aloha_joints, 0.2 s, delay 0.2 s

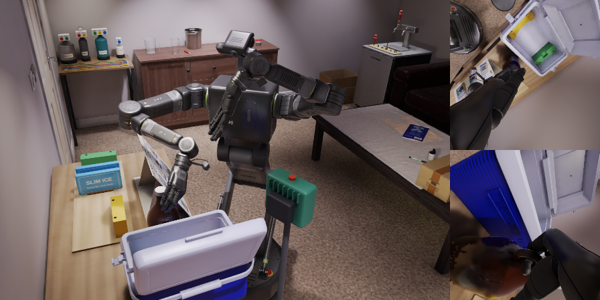R joints 92 36 -104 116 31 -78 44, 515 -145 958, 35 -51 -79, 83 56 0, 70, tips 16 -23 119, 19 31 95, 4 93 125, -13 94 122, -28 94 108. L joints 122 31 -80 85 -70 72 8, 528 12 1351, 59 -80 -14, 8 -11 99, 29, tips 56 -104 75, 26 -143 97, 4 -154 102, -17 -142 101, -40 -123 85. Torso joints 312. Base. Camera 1522 404 1817, -83 -27 -49, -31 95 0
[2.130, 0.540, -1.404, 1.478, -1.225, 1.248, 0.141, 0.31, 0.056, -0.104, 0.075, 0.026, -0.143, 0.097, 0.004, -0.154, 0.102, -0.017, -0.142, 0.101, -0.040, -0.123, 0.085, 1.598, 0.635, -1.809, 2.017, 0.549, -1.365, 0.770, 0.73, 0.016, -0.023, 0.119, 0.019, 0.031, 0.095, 0.004, 0.093, 0.125, -0.013, 0.094, 0.122, -0.028, 0.094, 0.108, 0.312, 0.000, 0.000, 0.000]

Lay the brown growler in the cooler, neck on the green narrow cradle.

[2.130, 0.541, -1.404, 1.479, -1.225, 1.248, 0.141, 0.31, 0.056, -0.104, 0.075, 0.026, -0.143, 0.097, 0.004, -0.153, 0.102, -0.017, -0.145, 0.097, -0.039, -0.122, 0.086, 1.610, 0.646, -1.801, 2.019, 0.564, -1.362, 0.755, 0.74, 0.016, -0.023, 0.119, 0.019, 0.031, 0.095, 0.004, 0.093, 0.125, -0.012, 0.093, 0.121, -0.028, 0.094, 0.107, 0.312, 0.000, 0.000, 0.000]
